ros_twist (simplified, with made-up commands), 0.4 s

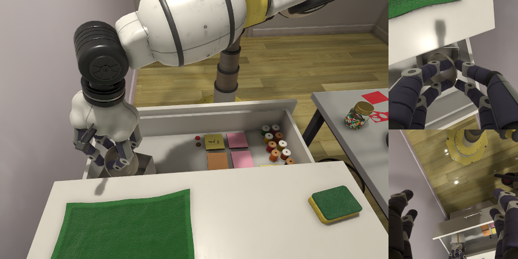R 449 129 410, 0 0 -100, -67 75 0, 202, tips 29 -117 235, 29 116 235, -29 116 235, -29 -116 235. L 910 551 160, 18 -15 -97, 67 -70 24, 4, tips 30 14 234, 29 -16 234, -29 -16 234, -29 15 234. Camera 905 1007 703, -35 -56 -75, -85 53 0

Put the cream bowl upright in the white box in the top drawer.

right_twist: {linear: {x: 0.000, y: 0.000, z: 0.000}, angular: {x: 0.00, y: 0.00, z: 0.00}}
right_gripper: {position: 0.202}
right_thumb: {thumb_x: 0.000, thumb_y: 0.000, thumb_z: 0.000}
right_index: {index_x: 0.000, index_y: 0.000, index_z: 0.000}
right_middle: {middle_x: 0.000, middle_y: 0.000, middle_z: 0.000}
right_ring: {ring_x: 0.000, ring_y: 0.000, ring_z: 0.000}
left_twist: {linear: {x: -0.012, y: 0.014, z: -0.109}, angular: {x: 0.00, y: 0.00, z: 0.00}}
left_gripper: {position: 0.000}
left_thumb: {thumb_x: 0.000, thumb_y: 0.000, thumb_z: 0.000}
left_index: {index_x: 0.000, index_y: 0.000, index_z: 0.000}
left_middle: {middle_x: 0.000, middle_y: 0.000, middle_z: 0.000}
left_ring: {ring_x: 0.000, ring_y: 0.000, ring_z: 0.000}
